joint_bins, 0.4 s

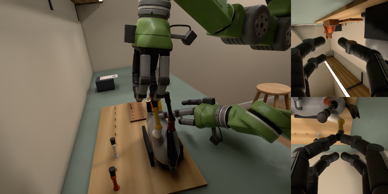R joints -14 30 62 32 119 147 48, 640 -65 223, 21 3 -98, 7 100 4, 4, tips 18 -11 145, 18 9 145, -18 9 144, -18 -8 144. L joints -29 7 -4 101 73 -56 -138, 492 -208 79, 35 -91 -22, 94 34 8, 21, tips 18 4 145, 18 -33 147, -18 -33 146, -18 108 124. Torso joints 664. Base. Camera 733 260 359, -24 -89 -38, -94 31 -12

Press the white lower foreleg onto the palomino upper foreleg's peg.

128 135 133 119 122 136 122 73 128 126 128 128 130 128 128 129 128 128 127 128 128 128 128 128 129 128 127 44 128 128 128 128 128 128 128 128 128 128 128 128 129 128 128 128
